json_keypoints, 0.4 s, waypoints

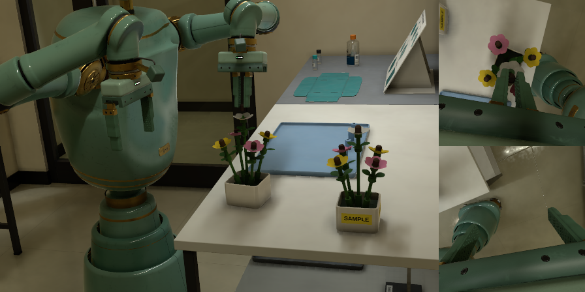R 361 -441 1083, 0 0 -100, 0 -100 0, 110. L 453 -103 1060, 3 -25 -97, -99 -11 0, 12. Base. Camera 1047 -1427 1457, -42 84 -33, 90 42 -8
{"right": {"points": [361.4, -440.6, 1203.2, 361.2, -375.7, 1083.1, 361.4, -505.7, 1083.3]}, "left": {"points": [450.0, -72.8, 1176.1, 437.6, -104.6, 1059.9, 469.3, -101.0, 1059.9]}, "base": [0.0, 0.0, 0.000]}

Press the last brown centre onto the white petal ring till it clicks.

{"left": {"points": [450.3, -74.6, 1164.4, 443.4, -104.7, 1048.1, 463.3, -102.5, 1048.0]}, "base": [0.0, -0.1, 0.000]}
